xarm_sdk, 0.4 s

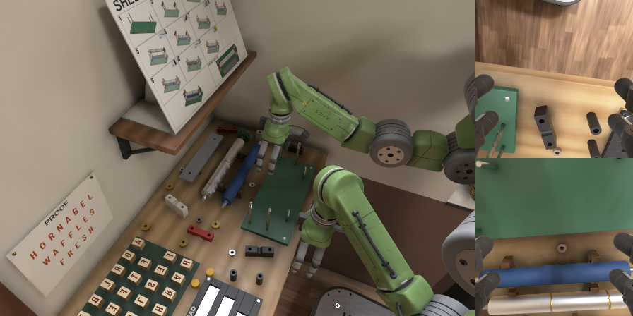R 510 -113 974, 1 -1 -100, -3 100 -1, 103, tips 18 -60 146, 18 60 147, -18 60 147, -18 -60 147. L 319 103 925, 9 2 -100, -21 98 0, 104, tips 18 60 146, 18 -60 147, -18 -60 147, -18 60 147. Base. Camera 280 569 1678, 32 -63 -71, -88 -48 2
right.set_servo_cartesian([509.7, -112.8, 974.2, -179.6, 0.6, -178.3])
right.set_gripper_position(697)
right.move_thumb(18.4, -59.8, 146.5)
right.move_index(18.4, 59.7, 146.6)
right.move_middle(-18.4, 59.7, 146.6)
right.move_ring(-18.4, -59.7, 146.6)
left.set_servo_cartesian([318.5, 103.4, 925.3, -179.8, 5.2, -167.9])
left.set_gripper_position(700)
left.move_thumb(18.4, 60.0, 146.3)
left.move_index(18.4, -59.9, 146.8)
left.move_middle(-18.4, -59.9, 146.8)
left.move_ring(-18.4, 59.9, 146.7)
base.move(0.0, 0.0, 0.0)

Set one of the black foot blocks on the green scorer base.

right.set_servo_cartesian([519.7, -117.6, 967.6, -179.9, -0.1, -178.3])
right.set_gripper_position(700)
right.move_thumb(18.4, -60.1, 147.0)
right.move_index(18.4, 60.0, 146.6)
right.move_middle(-18.4, 60.0, 146.6)
right.move_ring(-18.4, -60.0, 146.6)
left.set_servo_cartesian([327.9, 98.5, 922.6, -180.3, 4.6, -167.9])
left.move_thumb(18.4, 60.1, 146.2)
left.move_index(18.4, -60.2, 146.7)
left.move_middle(-18.4, -60.2, 146.7)
left.move_ring(-18.4, 60.3, 146.7)
base.move(3.7, -1.7, -0.1)
